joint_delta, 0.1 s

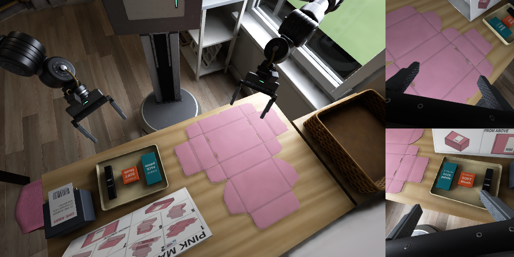R joints 84 57 -88 131 -52 -27 -65, 516 -215 176, 53 41 -74, 62 -79 0, 110. L joints 91 68 -99 128 -43 -17 -77, 515 285 176, 53 -41 -75, -61 -79 0, 110. Torso joints 734. Base. Camera 823 -1 720, -42 11 -90, 18 98 4

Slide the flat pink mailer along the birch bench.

R499500500496502502496500 L500498500499499498502500 B500500559
